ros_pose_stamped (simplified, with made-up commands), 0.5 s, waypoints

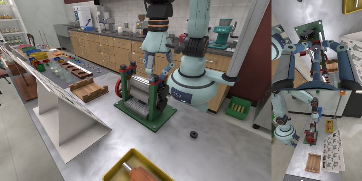R 403 37 228, -1 0 -100, 72 -69 0, 34, tips 0 -25 147, 22 12 146, -22 12 147. Base. Camera 751 278 424, -61 -59 -52, -69 72 -1
pose: {position: {x: 0.4025, y: 0.0370, z: 0.2279}, orientation: {x: 0.920, y: 0.391, z: -0.003, w: 0.000}}
gripper: {position: 0.0341}
thumb: {thumb_x: 0.0000, thumb_y: -0.0253, thumb_z: 0.1466}
index: {index_x: 0.0217, index_y: 0.0123, index_z: 0.1463}
middle: {middle_x: -0.0217, middle_y: 0.0123, middle_z: 0.1467}
base: {forward: 0.0000, left: 0.0000, turn_left: 0.000}

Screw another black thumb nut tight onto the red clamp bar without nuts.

pose: {position: {x: 0.4027, y: 0.0370, z: 0.2282}, orientation: {x: 0.545, y: 0.838, z: -0.003, w: -0.001}}
gripper: {position: 0.0343}
thumb: {thumb_x: 0.0000, thumb_y: -0.0254, thumb_z: 0.1465}
index: {index_x: 0.0220, index_y: 0.0120, index_z: 0.1463}
middle: {middle_x: -0.0221, middle_y: 0.0122, middle_z: 0.1467}
base: {forward: 0.0000, left: -0.0002, turn_left: 0.000}
